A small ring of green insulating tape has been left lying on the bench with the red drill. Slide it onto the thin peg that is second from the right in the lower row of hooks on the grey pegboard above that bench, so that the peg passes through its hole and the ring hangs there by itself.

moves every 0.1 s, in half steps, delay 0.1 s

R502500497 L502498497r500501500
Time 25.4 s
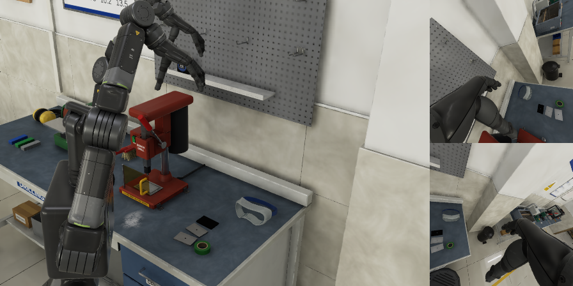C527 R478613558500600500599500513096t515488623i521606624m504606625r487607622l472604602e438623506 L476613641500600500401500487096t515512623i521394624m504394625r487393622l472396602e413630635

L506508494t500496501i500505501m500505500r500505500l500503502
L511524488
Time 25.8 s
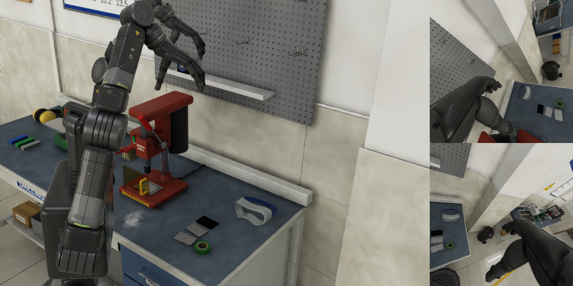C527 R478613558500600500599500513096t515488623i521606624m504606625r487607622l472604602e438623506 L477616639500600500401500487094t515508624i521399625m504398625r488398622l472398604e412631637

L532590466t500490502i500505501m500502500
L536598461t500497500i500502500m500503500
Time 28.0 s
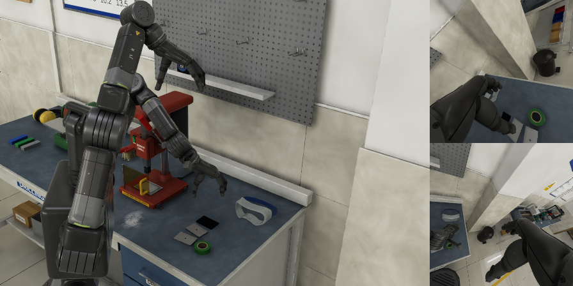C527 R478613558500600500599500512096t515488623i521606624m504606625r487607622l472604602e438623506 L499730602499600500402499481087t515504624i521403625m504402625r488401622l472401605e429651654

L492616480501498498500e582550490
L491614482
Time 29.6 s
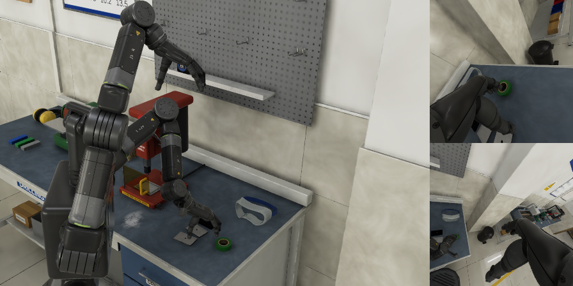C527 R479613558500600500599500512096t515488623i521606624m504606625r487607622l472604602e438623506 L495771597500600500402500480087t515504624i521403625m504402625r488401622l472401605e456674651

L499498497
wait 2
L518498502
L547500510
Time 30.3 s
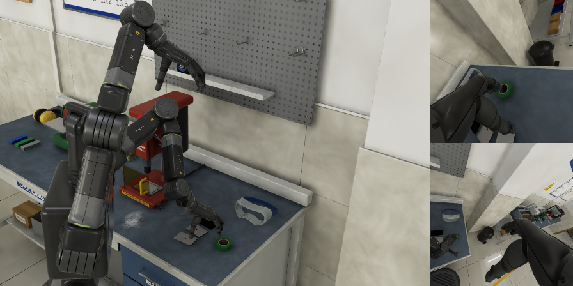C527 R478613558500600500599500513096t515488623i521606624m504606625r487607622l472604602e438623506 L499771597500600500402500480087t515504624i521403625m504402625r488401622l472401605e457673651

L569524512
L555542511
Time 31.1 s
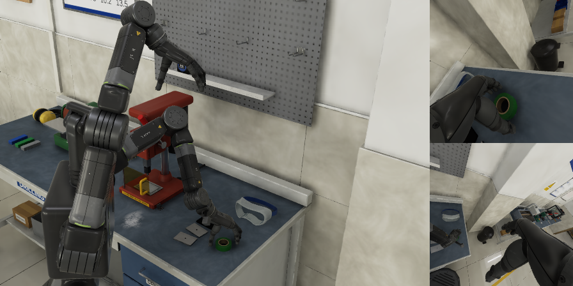C527 R479613558500600500599500512096t515488623i521606624m504606625r487607622l472604602e438624506 L515784601500600500402500480087t515504624i521403625m504402625r488401622l472401605e465679644

Re501496496
hold
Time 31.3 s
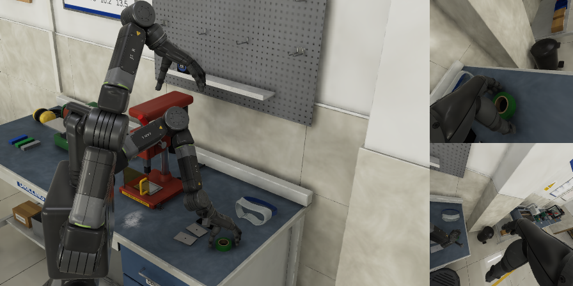C527 R479613558500600500599500512096t515488623i521606624m504606625r487607622l472604602e438623506 L515785601500600500402500480087t515504624i521403625m504402625r488401622l472401605e466679643

hold
hold
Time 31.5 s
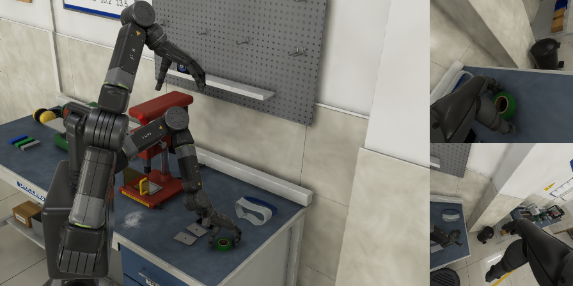C527 R479613558500600500599500513096t515488623i521606624m504606625r487607622l472604602e438623506 L515785601500600500402500480087t515504624i521403625m504402625r488401622l472401605e466678643

hold
Lt500499500m500501500l500499499
Lt500494500i500506500m500506500r500506500l501503501
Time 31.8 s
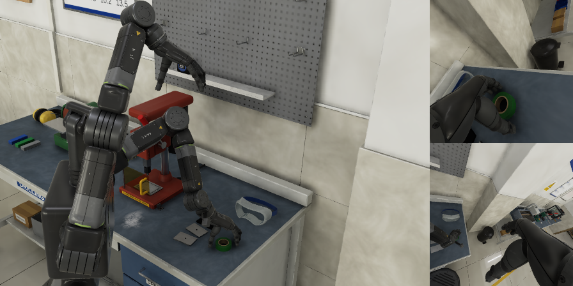C527 R479613558500600500599500513096t515488623i521606624m504606625r487607622l472604602e438623506 L515785601500600500402500480087t515504624i521403625m504402625r488401622l472401605e466678643

Lt500488500i500511500m500512500r500512500l501506503
Lt500488500i500511500m500512500r500512500
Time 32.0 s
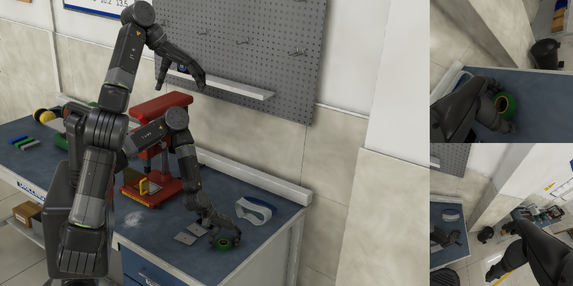C527 R479613558500600500599500513096t515488623i521606624m504606625r487607622l472604602e438623506 L515785601500600500402500480080t515501625i521406626m504405625r488405622l472402605e466678643

Lt500489500i500511500m500512500r500512500l500509503
Lt500489500i500511500m500512500r500512500l500509502
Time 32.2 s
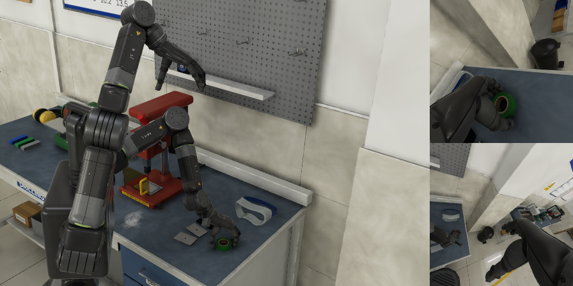C527 R479613558500600500599500513096t515488623i521606624m504606625r487607622l472604602e438623506 L515785601500600500402500480064t515493624i521414626m504414625r488413622l473406608e466678643

Lt500490500i500511500m500512500r500512500l500511501
Lt500498500i500499500m500500499r500504500l500508500
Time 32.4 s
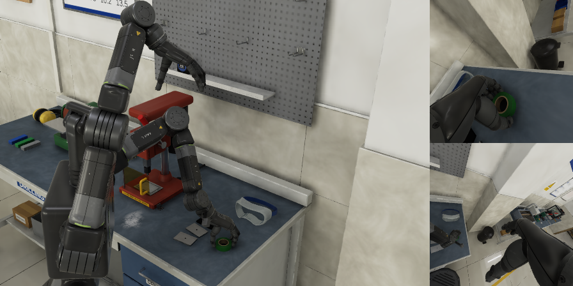C527 R479613558500600500599500513096t515488623i521606624m504606625r487607622l472604602e438623506 L515785601500600500402500480057t515490625i521418626m504418625r488419622l473412609e466678643

Lt500490499i500501499m500500499
Lt500482498i500504499m500501499
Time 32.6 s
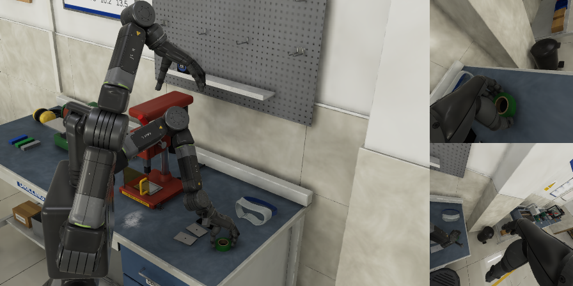C527 R479613558500600500599500513096t515488623i521606624m504606625r487607622l472604602e438623506 L515785601500600500402500480057t515491625i521419626m504418626r488424622l473419609e466678643

Li500507499m500504499
L501488503t501483498i500511499m500509499r500501500l500502500e489500512
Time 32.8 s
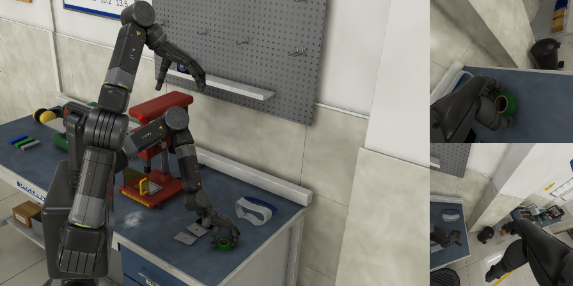C527 R479613558500600500599500513096t515488623i521606624m504606625r487607622l472604602e438623506 L515785601500600500402500480055t515487624i521418625m504417625r488423622l473420609e466678643

L501470510r500503500l500503500e474496528
L497446522501498498500i499511499e457480539
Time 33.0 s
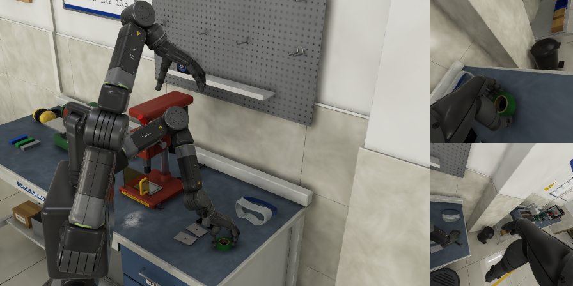C527 R479613558500600500599500513096t515488623i521606624m504606625r487607622l472604602e438623506 L515784601500600500402500480054t515487624i521419625m504417625r488423622l473421609e466678644

L495424533502496497500t501483498e448458535
L494406542506492492500e439440529
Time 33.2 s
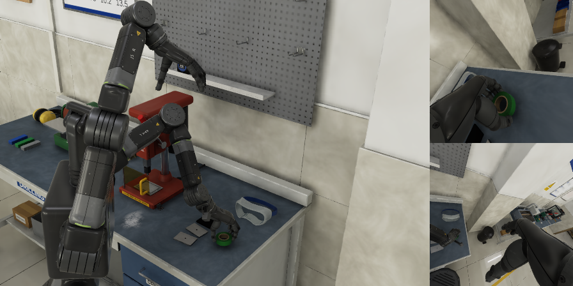C527 R479613558500600500599500512096t515488623i521606624m504606625r487607622l472604602e438623506 L515778604500600501402500480054t515488624i521419625m504418625r487424622l473423609e462677647

L493394546509486487500
L492390552511482483500
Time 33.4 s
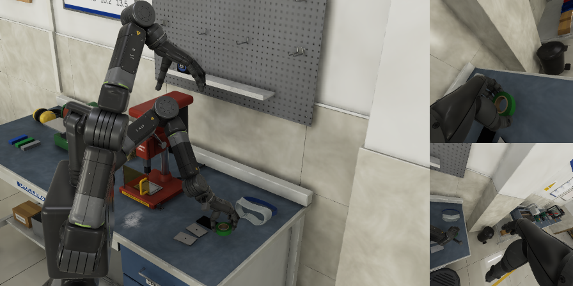C527 R479613558500600500599500513096t515488623i521606624m504606625r487607622l472604602e438623506 L514769609503600502403504477054t515488624i521419625m504418625r487424622l473423609e457672650

L492390552512480482500
L490392554515480481500
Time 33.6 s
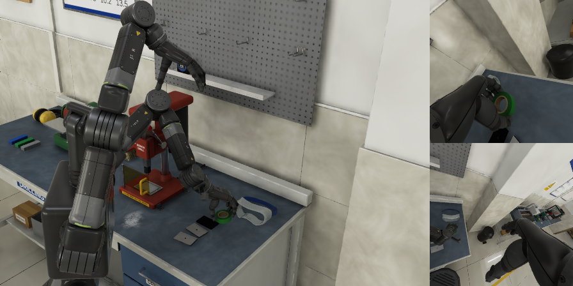C527 R479613558500600500599500512096t515488623i521606624m504606625r487607622l472604602e438624506 L514759614509599506405511471054t515488624i521419625m504418625r487424622l473423609e450666653

L490392554516478480500
L490394554516478480500
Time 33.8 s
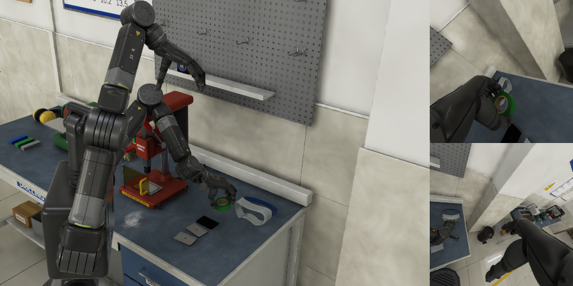C527 R479613558500600500599500512096t515488623i521606624m504606625r487607622l472604602e438624506 L513748619515598512408518465054t515488624i521419625m504418625r487424622l473423609e443662655

L490396554517478478500
L492398552520478477500
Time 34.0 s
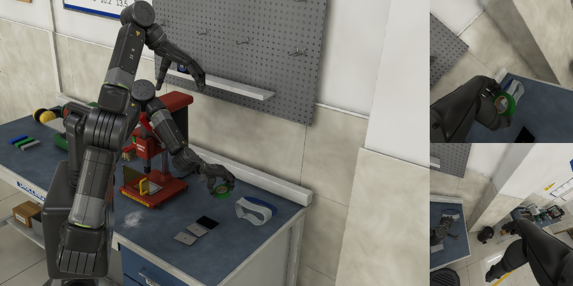C527 R479613558500600500599500513096t515488623i521606624m504606625r487607622l472604602e438624506 L512741624520597517411525461054t515488624i521419625m504418625r487424622l473423609e436658656

L490400554520478477500e450470500
L492400555520478477500
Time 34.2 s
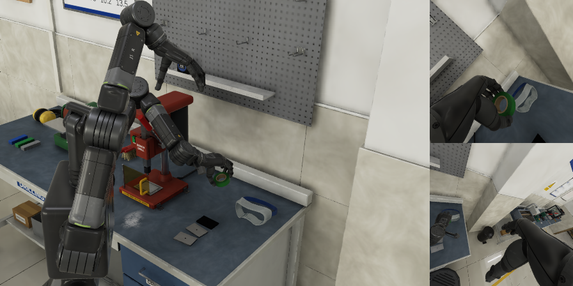C527 R478613558500600500599500513096t515488623i521606624m504606625r487607622l472604602e438624506 L511728631527593526418536455054t515488624i521419625m504418625r487424622l473423609e431656657

L492402555521480476500
L492406555521480476500
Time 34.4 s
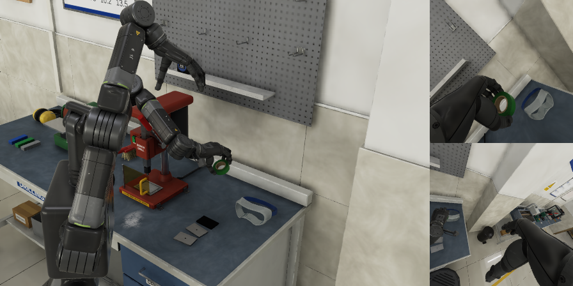C527 R478613558500600500599500512096t515488623i521606624m504606625r487607622l472604602e438623506 L511718637532589534425545452054t515488624i521419625m504418625r487425622l473423609e426653657

L492404555522480474500
L492404555522480474500
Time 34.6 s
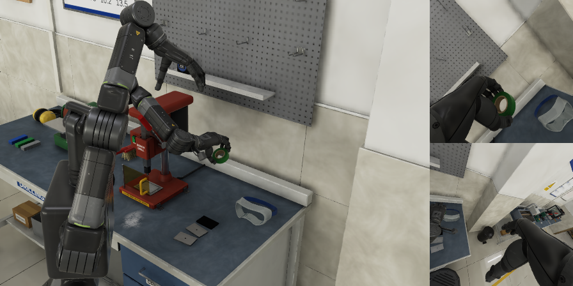C527 R478613558500600500599500513096t515488623i521606624m504606625r487607622l472604602e438623505 L510709643537583542432555451054t515488624i521419625m504418625r487425622l473423609e421652657

L492404555524482475500
L493406558524484475500
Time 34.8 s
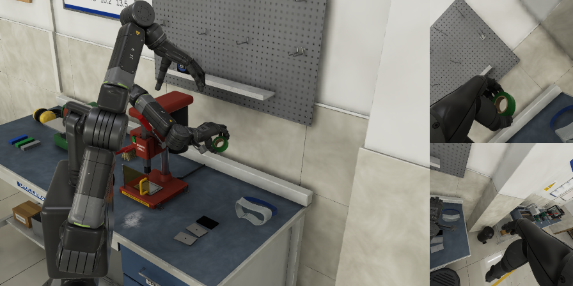C527 R478613558500600500599500513096t515488623i521606624m504606625r487607622l472604602e438623505 L509700648541576550441564451054t515488624i521419625m504418625r487425622l473423609e418651657

L493406560522484474500
L493408560522486474500e463502504
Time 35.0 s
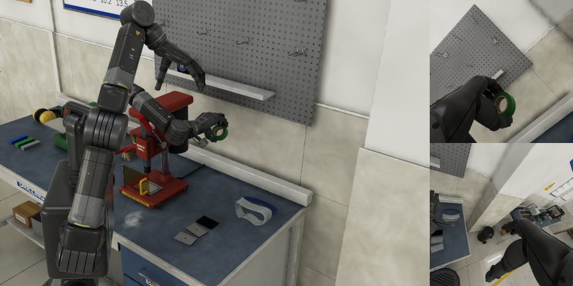C527 R478613558500600500599500513096t515488623i521606624m504606625r487607622l472604602e438623505 L509691654544569558449572454054t515488624i521419625m504418625r487425622l473423609e414651658

L492406562523486472500e467502502
L494408563523488472500e468504505
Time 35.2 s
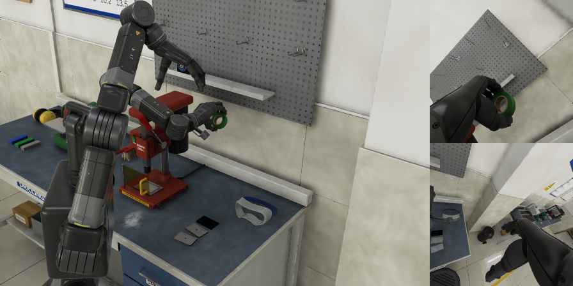C527 R478613558500600500599500513096t515488623i521606624m504606625r487607622l472604602e438623506 L508682661547560565457579457054t515488624i521419625m504418625r487425622l473423609e411651658

L494406563522488471500
L495408564521490473500
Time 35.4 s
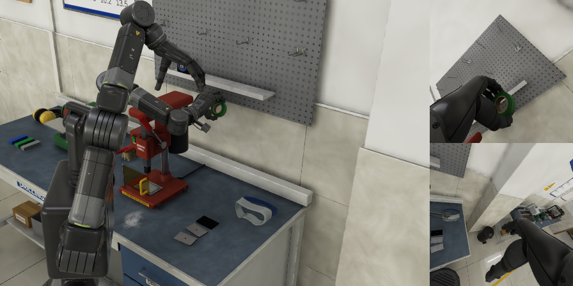C527 R478613558500600500599500512096t515488623i521606624m504606625r487607622l472604602e438623506 L507672668549550571467586462054t515488624i521419625m504418625r487425622l473423609e407651659

L495408564521492473500
L497408570521492473500e479514510
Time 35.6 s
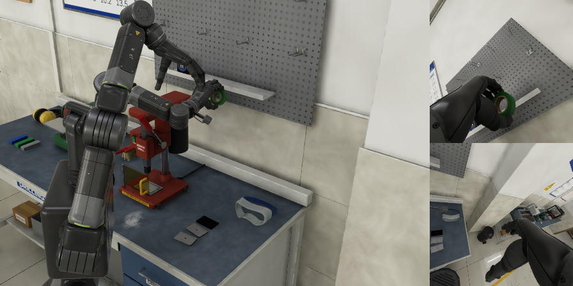C527 R478613558500600500599500512096t515488623i521606624m504606625r487607622l472604602e438623505 L507665673550543575474590465054t515488624i521419625m504418625r487425622l473423609e405652660

L497406570519494472500t499482498m501508499r500502499e483512508
L497404573518496473500e488512507
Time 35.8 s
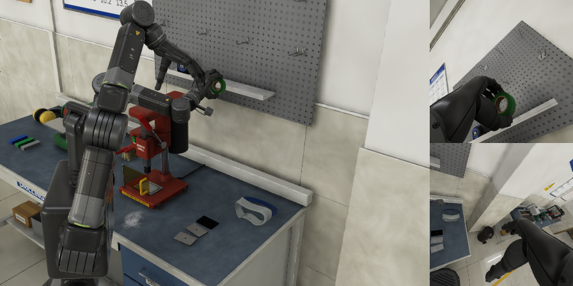C527 R478613558500600500599500512096t515488623i521606624m504606625r487607622l472604602e438623505 L506654682552531579485595472054t515488624i521419625m504418625r487425622l473423609e403654661

L498406571515496474500e493512507
L498410571514496476500e500510507
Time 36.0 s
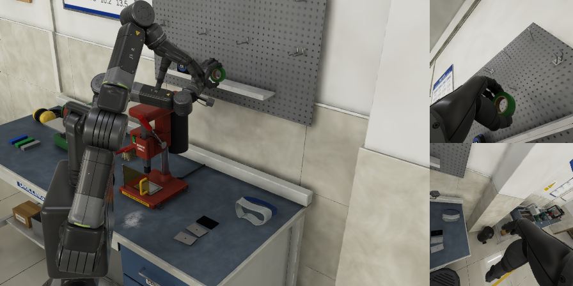C527 R478613558500600500599500513096t515488623i521606624m504606625r487607622l472604602e438623505 L506644689554522581494597477054t515488624i521420625m504418625r487425621l473423609e402655661

L501418563512498479500e505506503
L502434552510500485500e506504502
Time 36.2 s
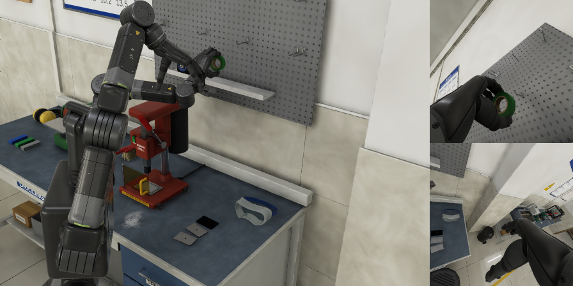C527 R478613558500600500599500512096t515488623i521606624m504606625r487607622l472604602e438623505 L506638694554516583500598480054t514488624i521420625m504418625r487425621l473423609e402655661

L503448538508500488500
L502466523t501482497r500501500
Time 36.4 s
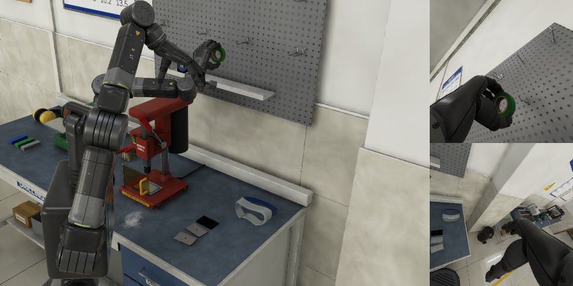C527 R478613558500600500599500513096t515488623i521606624m504606625r487607622l472604602e438623506 L506630701555510583507599484054t514488624i521420625m504418625r487425621l473423609e402655661

L502482508
hold
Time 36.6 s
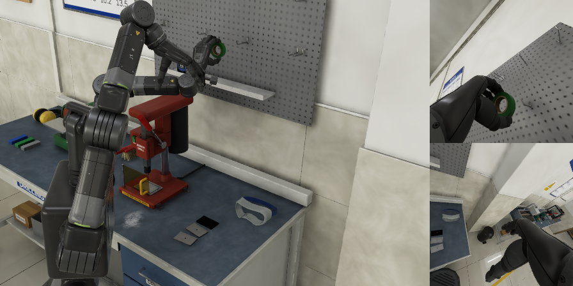C527 R478613558500600500599500512096t515488623i521606624m504606625r487607622l472604602e438623506 L506627703555508583509599485054t514488624i521420625m504418625r487425621l473423609e403655661

hold
hold
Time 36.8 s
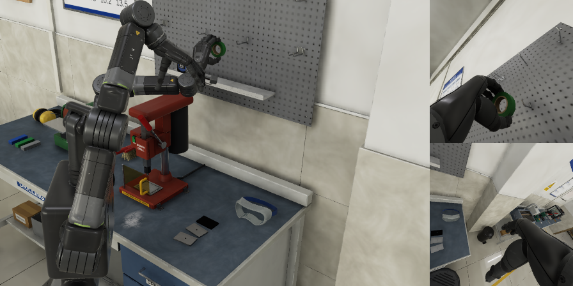C527 R478613558500600500599500512096t515488623i521606624m504606625r487607622l472604602e438623506 L506626703555507583509599485054t514488624i521420625m504418625r487425621l473423609e403655661

hold
Lt502482498
L502500497
hold
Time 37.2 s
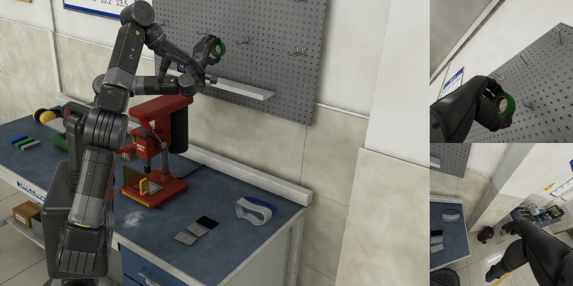C527 R478613558500600500599500512096t515488623i521606624m504606625r487607622l472604602e438623506 L506626704555507583509599485054t515488624i521420625m504418626r487425621l473423609e403655661

hold
L502498497
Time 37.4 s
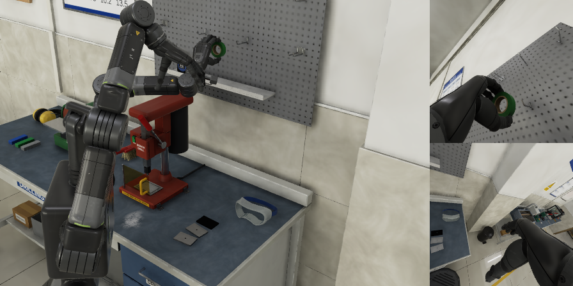C527 R478613558500600500599500512096t515488623i521606624m504606625r487607622l472604602e438623506 L506627703555507583509599485054t515488624i521420625m504418626r487425621l473423609e403655661

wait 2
L519494511501502498500
L537490524
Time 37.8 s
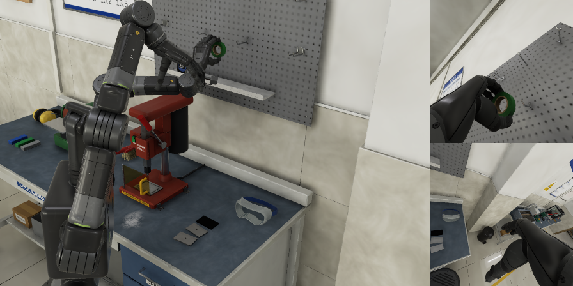C527 R478613558500600500599500512096t515488623i521606624m504606625r487607622l472604602e438623506 L506627703555507583509599485054t515488624i521420625m504418626r487425621l473423609e403655661

L550488533503502499500
L550488533504502498500
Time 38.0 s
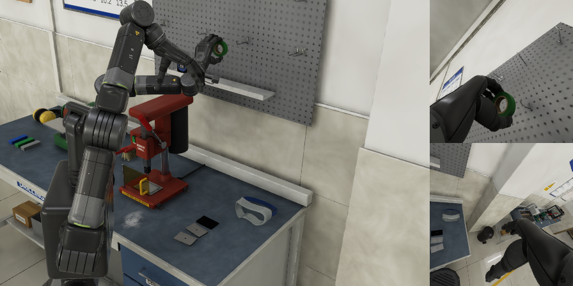C527 R478613558500600500599500512096t515488623i521606624m504606625r487607622l472604602e438623506 L509626706555507583509599486054t515488624i521420625m504418626r487425621l473423609e406655661

L547488531
L540490529501502498500
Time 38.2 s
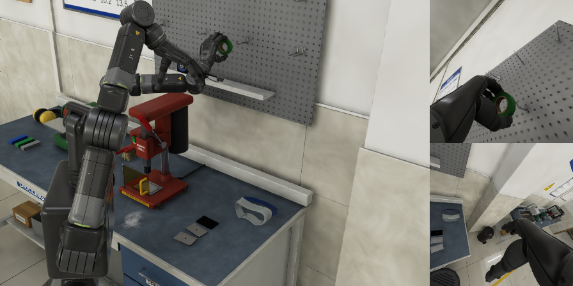C527 R478613558500600500599500512096t515488623i521606624m504606625r487607622l472604602e438623506 L512625709556506583509599486054t515488624i521420625m504418626r487425621l473423609e411654660

L533490527501504498500
L527494528e533498493
